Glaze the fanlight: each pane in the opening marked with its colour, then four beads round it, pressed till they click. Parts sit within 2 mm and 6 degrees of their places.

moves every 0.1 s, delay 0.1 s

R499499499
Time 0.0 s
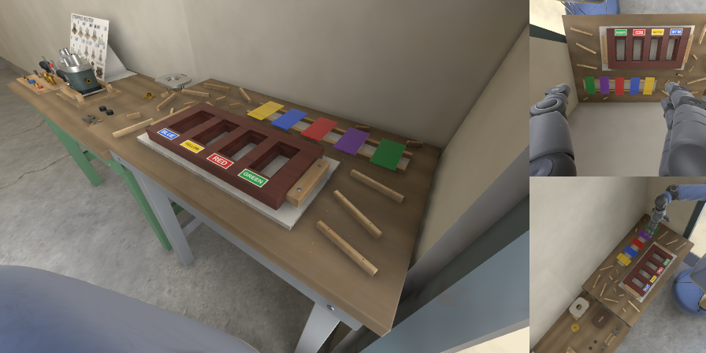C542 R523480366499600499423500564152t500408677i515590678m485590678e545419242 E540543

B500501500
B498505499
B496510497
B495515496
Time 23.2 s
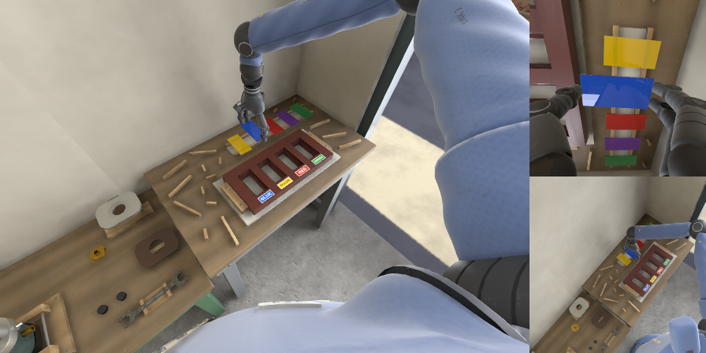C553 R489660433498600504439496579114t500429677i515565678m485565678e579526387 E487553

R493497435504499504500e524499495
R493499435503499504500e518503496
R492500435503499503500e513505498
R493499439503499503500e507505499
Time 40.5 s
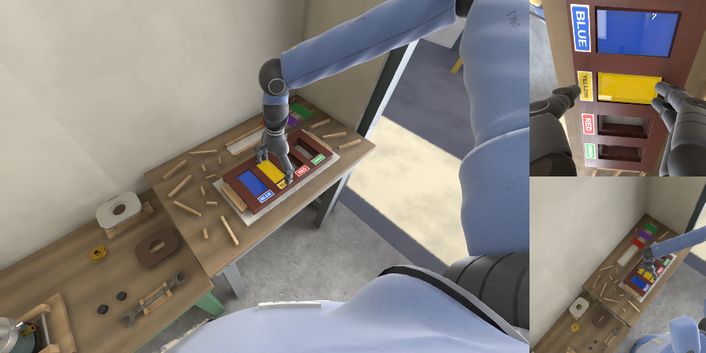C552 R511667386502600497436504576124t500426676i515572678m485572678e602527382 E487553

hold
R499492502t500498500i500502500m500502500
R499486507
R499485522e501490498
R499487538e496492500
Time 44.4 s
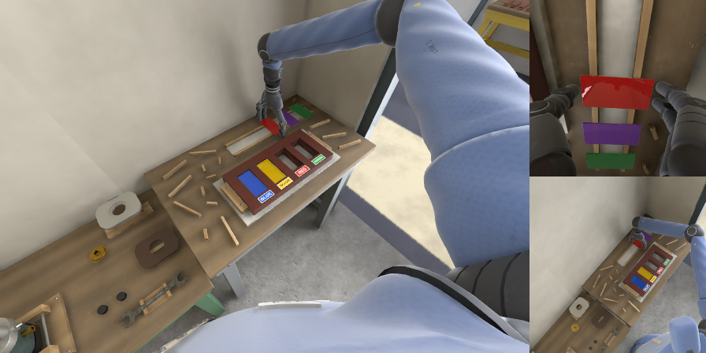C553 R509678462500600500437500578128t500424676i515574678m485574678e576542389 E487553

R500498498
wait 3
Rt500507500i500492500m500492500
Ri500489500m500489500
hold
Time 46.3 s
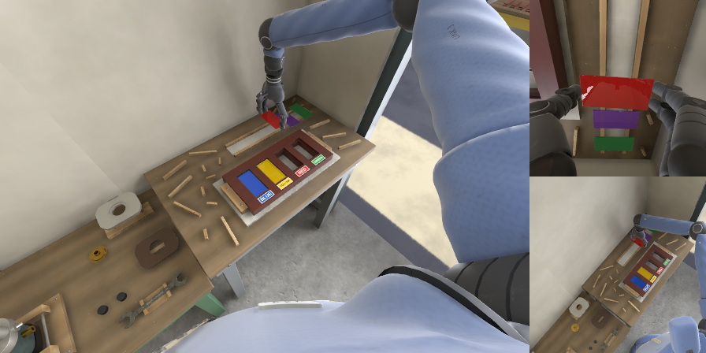C553 R510665458499600501437498578114t500429676i515565678m485565678e582534388 E487553

R511487444504499503500e552492485
R512494438505499504500e555496482
R512497435504499505500e555501480
R511498438503499505500e549502480
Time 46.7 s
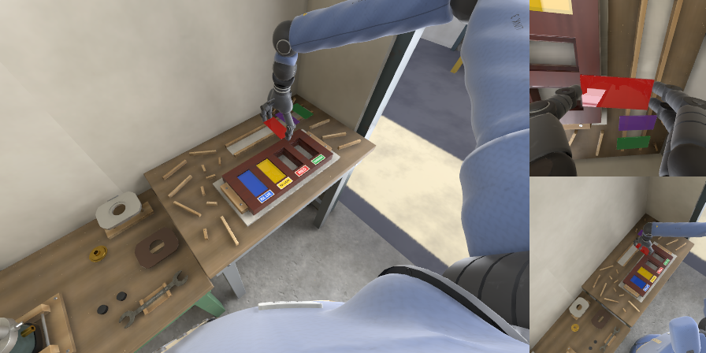C552 R515659435494599509437489577114t500429676i515565678m485565678e604528381 E487553

R510499444503499504500e540505482
R508502455502500503500e530507486
R505505469
R502509482
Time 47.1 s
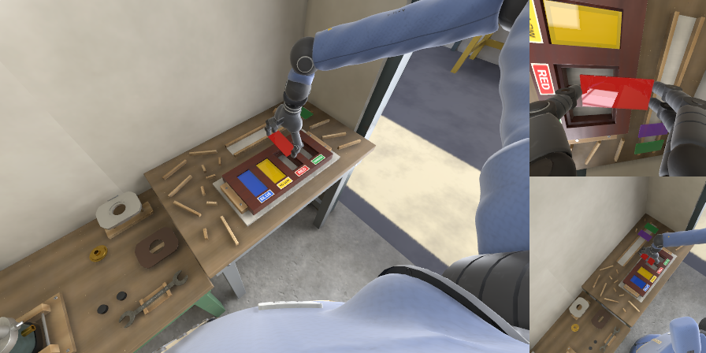C552 R519660414489598514437482575114t500429676i515565678m485565678e622529374 E487553

R500511492500500500500
R499508497
R500503498
hold
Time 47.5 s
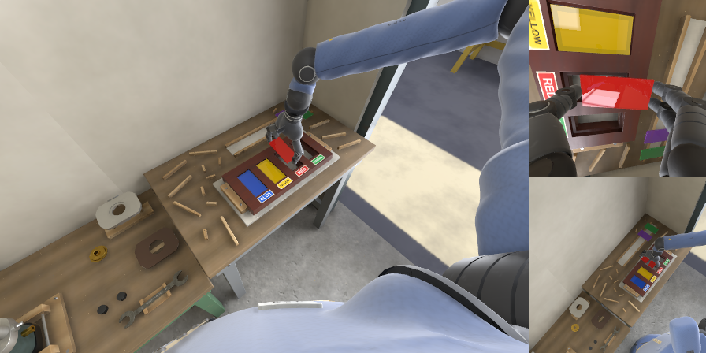C552 R520664411489598514437482575114t500429676i515565678m485565678e624532373 E487553

hold
hold
R498501501496499502500
R498504501493498505500
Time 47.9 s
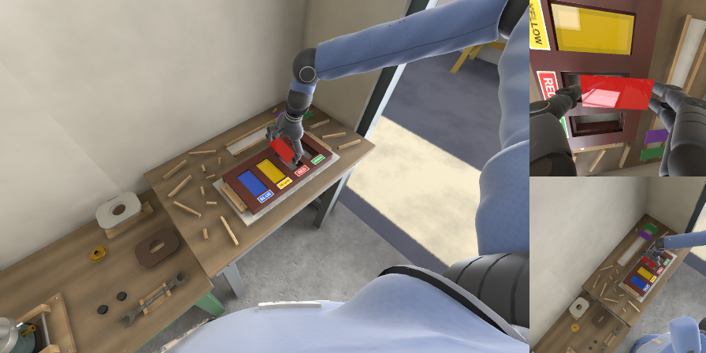C552 R520664411488598513437482575114t500429676i515565678m485565678e624532373 E487553

R499507501494498506500
R501507500496498505500
R501504500
R500501500
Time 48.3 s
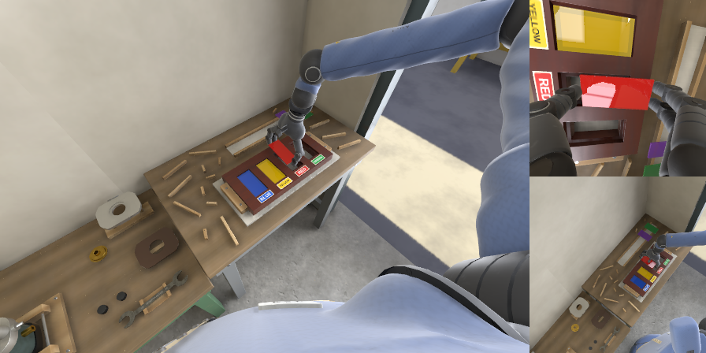C552 R520668412481598505436484575114t500429676i515565678m485565678e627536371 E487553

R499502499503501497500
R499503498505502494500e487497507
R498503497505501494500
R497502497505501495500
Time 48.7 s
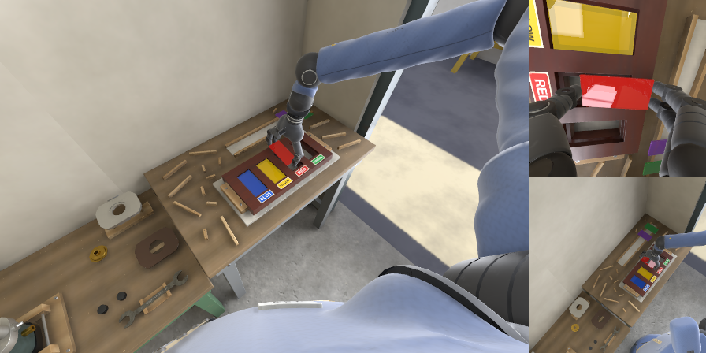C552 R520669412486599509436484575114t500429676i515565678m485565678e625536373 E487553

R499500498503501496500
hold
R499498499
hold
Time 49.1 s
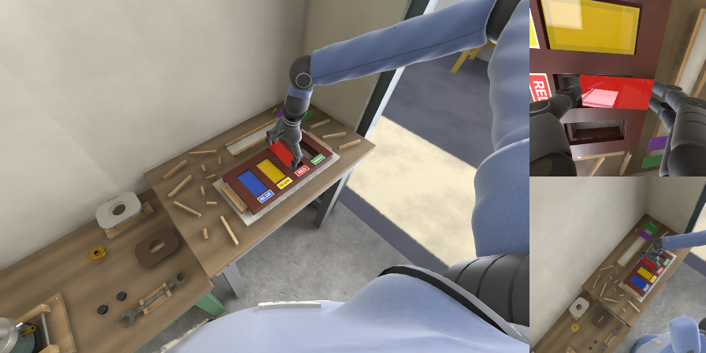C552 R519670411490599513436484575114t500429676i515565678m485565678e621535375 E487553

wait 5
R499499499t500504500i500497500m500497500
Rt500501500i500500501m500500501
Rt500498500i500502500m500502500
Rt500497500i500503500m500503500
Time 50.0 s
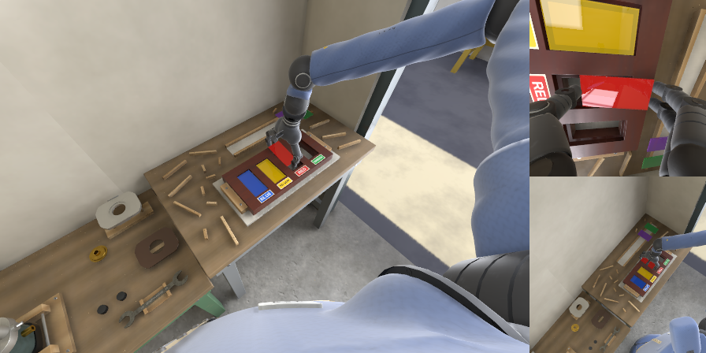C552 R519670412490599513436484575115t500428676i515566678m485566678e621535375 E487553

Rt500496500i500504500m500503500
Ri500506500m500506500
Rt500499500i500504500
Rt500501500m500503500
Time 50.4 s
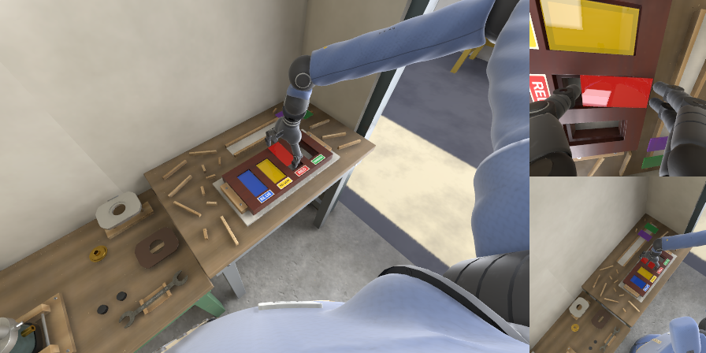C552 R519670412490599513436484575123t500425676i515570678m485570678e621535375 E487553

hold
hold
R499496499498500498500
R498493500493500495500
R498491500490500492500
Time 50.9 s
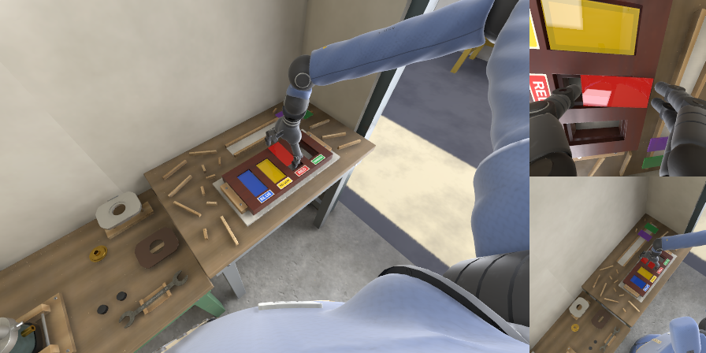C552 R519670412491599512436485576124t500426676i515572678m485572678e620535375 E487553

R500491498489500491500e470489512
R504492493491500493500
R508495488
R512497484
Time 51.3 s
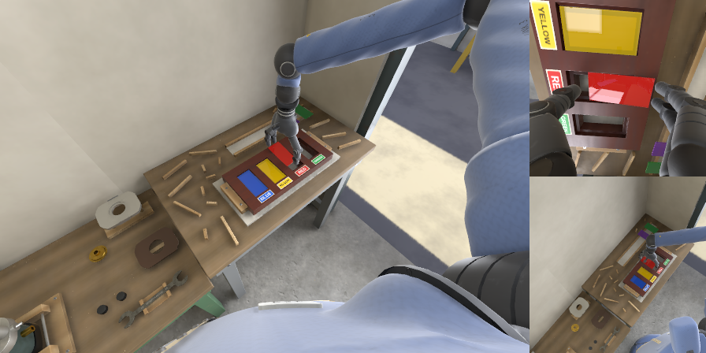C553 R521666410502600496435504576124t500426676i515572678m485572678e611530379 E487553

R514498483
R511499485
R507499487
R505499491
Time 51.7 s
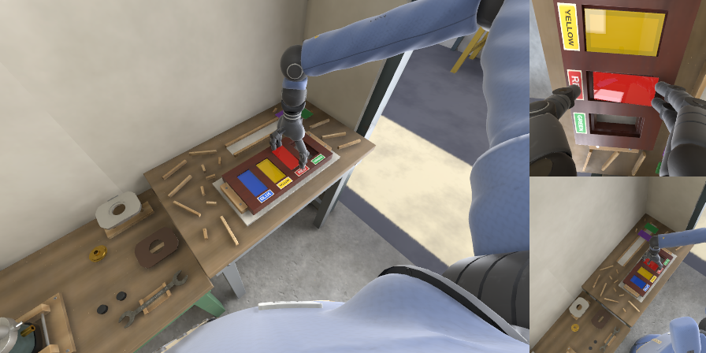C552 R525666404502600497435504576124t500426676i515572678m485572678e615530377 E487553

R504499493
R502499495
R501498497
Re499498500
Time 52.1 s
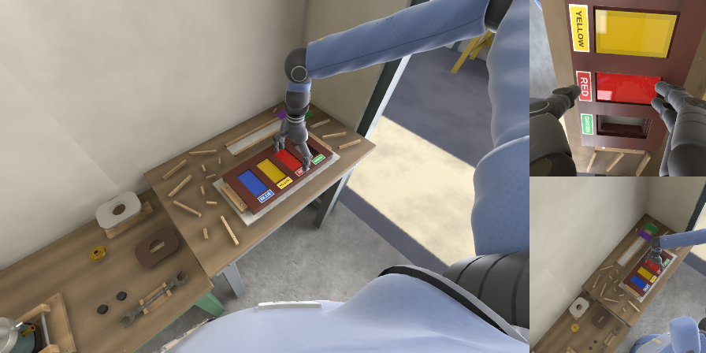C552 R528666401502600497435504576124t500426676i515572678m485572678e618530376 E487553

hold
hold
R500493501t500498500i500502500m500502500
R501487507
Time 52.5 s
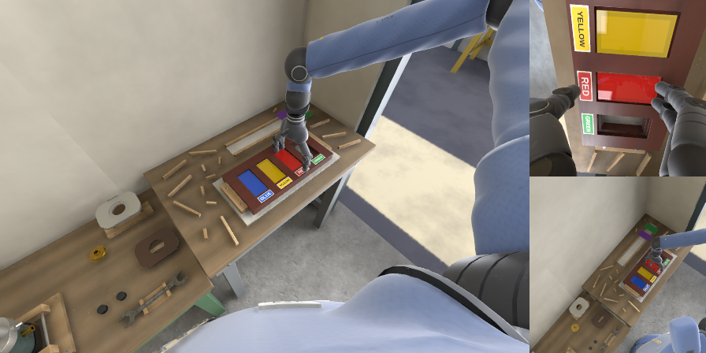C552 R528666401502600496435504576124t500426676i515572678m485572678e617529376 E487553

R504484522
R507486539
R509491553e491496504
R511496560501500500500e485498507
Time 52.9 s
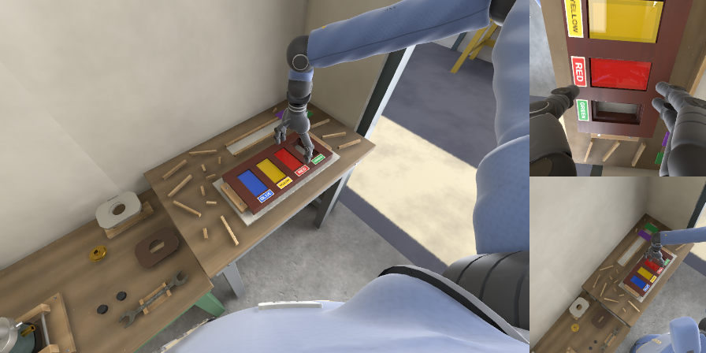C552 R530661411502600496435504576128t500424676i515574678m485574678e617527376 E487553

R512497563502500500500e484502508
R513498563e482507509
R512498563502499501500e476507511
R512498564503499501500e472507512
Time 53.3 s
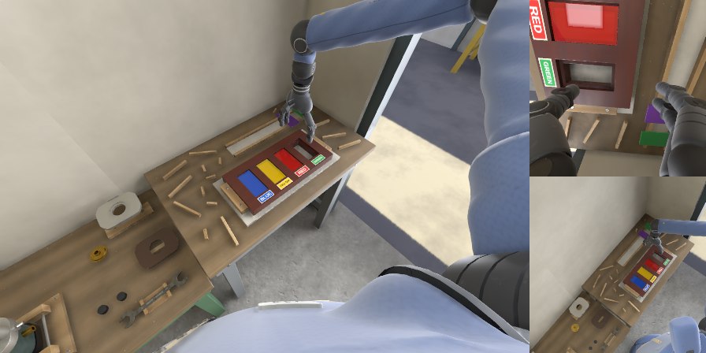C552 R535661438502600496435504576128t500424676i515574678m485574678e610527379 E487553

R512498564e468510513
R513499563e463514514
R512499562503500500500e457517515
R511498559
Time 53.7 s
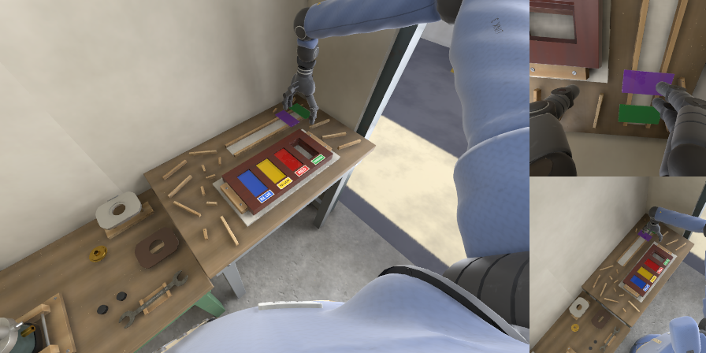C553 R540661467500600497435502576128t500424676i515574678m485574678e597530384 E487553

R509501549e455530513
R507502538e457533511
R505506523
R502506511
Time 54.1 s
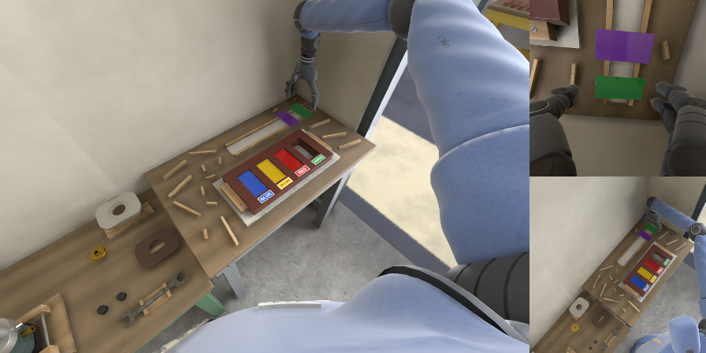C553 R545661489500600499435501576128t500424676i515574678m485574678e579540388 E487553

R500503502
R499500498
R499498498501500500500
R499499498
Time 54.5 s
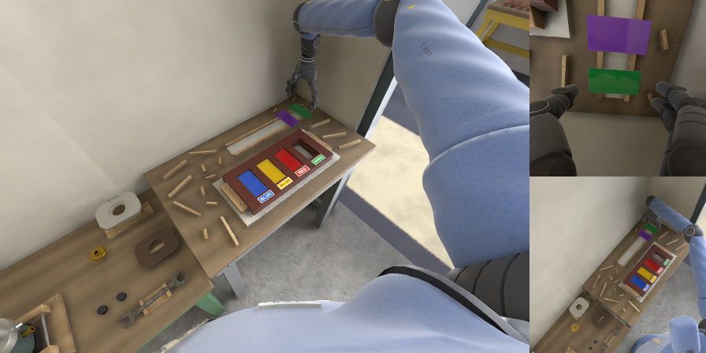C553 R546663492500600499435500576128t500424676i515574678m485574678e575543389 E487553

R499500498
R500506497
R502513495
R502519495
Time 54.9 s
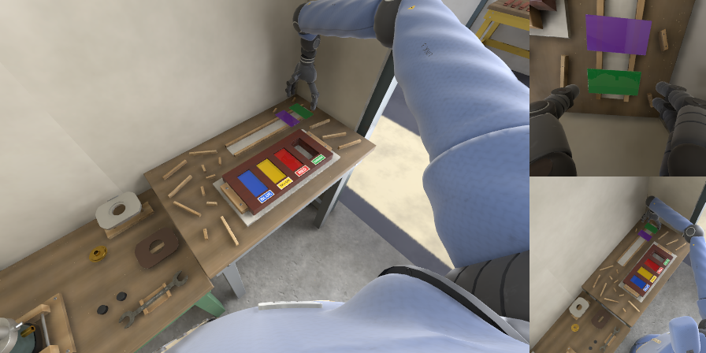C553 R545665492500600500435500576128t500424676i515574678m485574678e575544389 E487553

R501522496
R500522496
R500517497
R500510498
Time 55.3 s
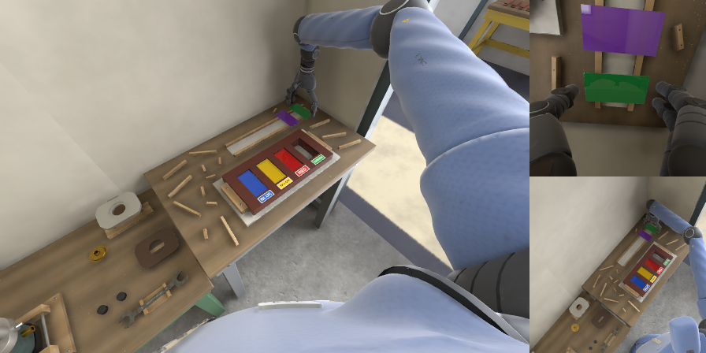C553 R546674491500600500435500576128t500424676i515574678m485574678e575550389 E487553

R500505498e490518500
R499501498e490516501
hold
hold
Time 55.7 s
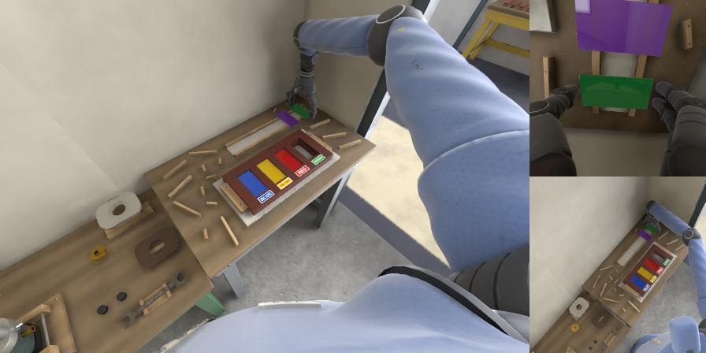C553 R546678491500600500435500576128t500424676i515574678m485574678e575554389 E487553

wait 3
R500498497
hold
hold
R500498497
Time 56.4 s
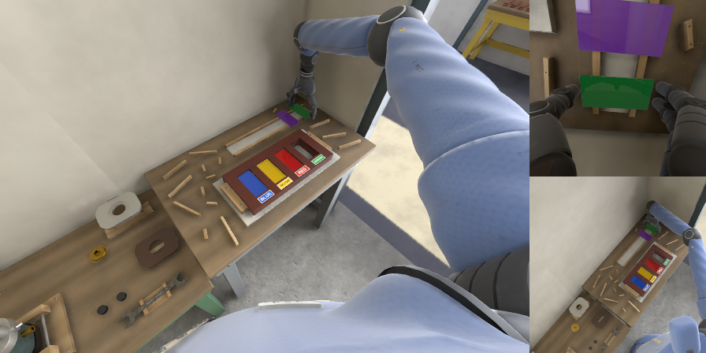C553 R546678491500600500435500576128t500424676i515574678m485574678e575554389 E487553

hold
Rt500506500i500496500m500496500
Rt500507500i500489500m500489500
hold
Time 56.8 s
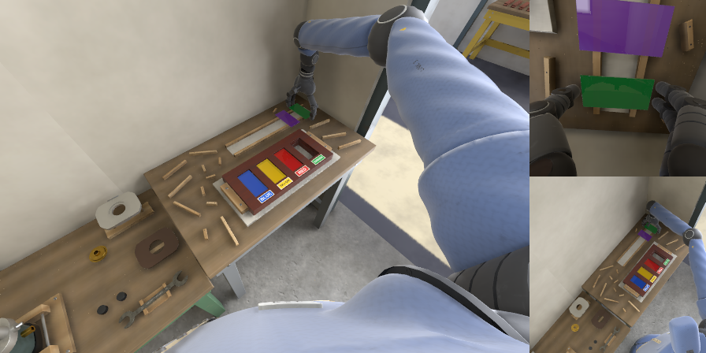C553 R546678491500600500435500576123t500426676i515572678m485572678e575554389 E487553

Ri500495500m500495500
Rt500499501i500501500m500501500
Rt500503501i500498500m500499500
Rt500507502i500496501m500496501
Rt500507501
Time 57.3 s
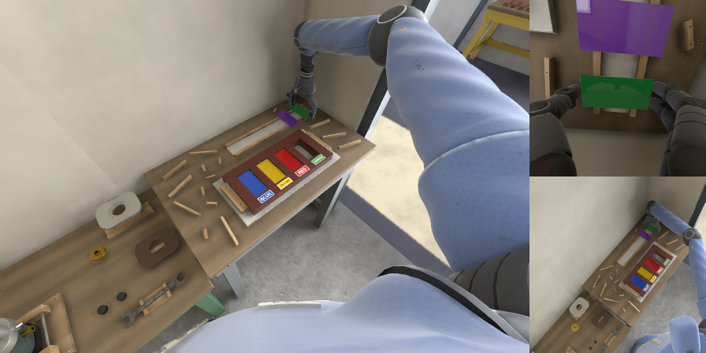C553 R546678491500600500435500576115t500429677i515566678m485566678e575554389 E487553

R500497498t500508501i500493501m500492501
R499492498i500493500
R499484498m500493500
R500472496
R500464492
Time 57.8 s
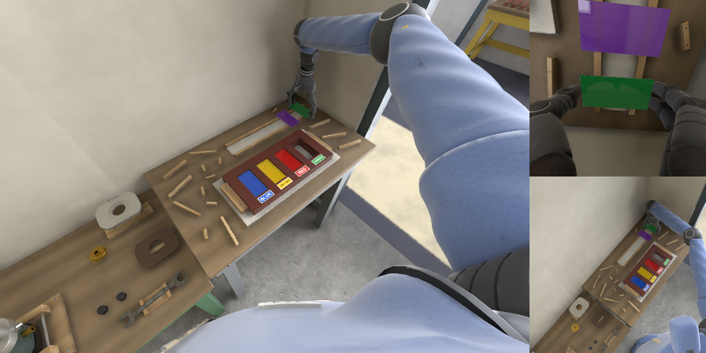C553 R546674490500600500435500576114t500429677i515565678m485565678e578549389 E487553

R498465480501500501500
R495472468
R495483457502501502500e548485487
R492491450502501503500e553490483
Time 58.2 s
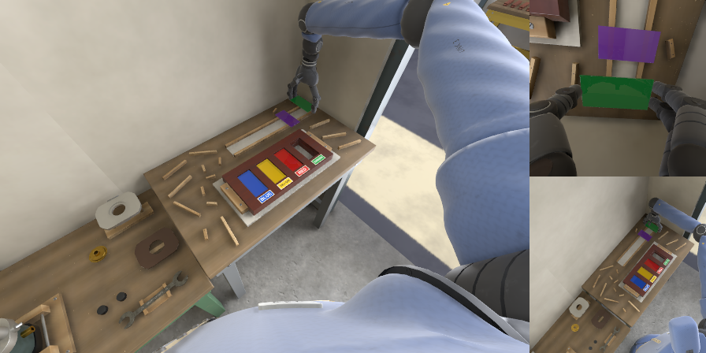C553 R546662483499600502435498576114t500429677i515565678m485565678e591541386 E487553

R491495445503500504500e552495481
R490497439503500504500e551501479
R490498435503500504500e550504477
R490499434503500504500e545504477
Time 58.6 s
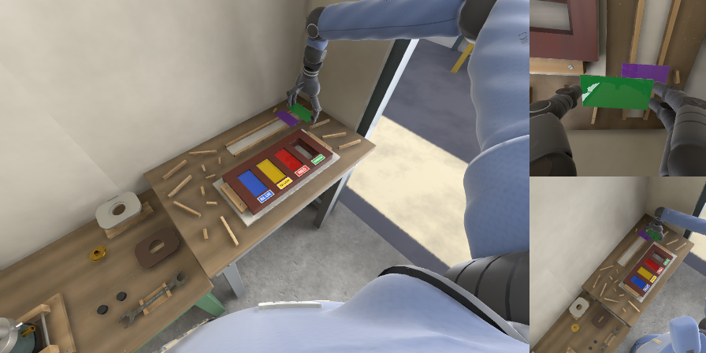C553 R542659461495600508436491576114t500429677i515565678m485565678e615536377 E487553

R490500437503500504500e538506479
R490500443502500504500e530505482
R492502453501500503500
R494506467
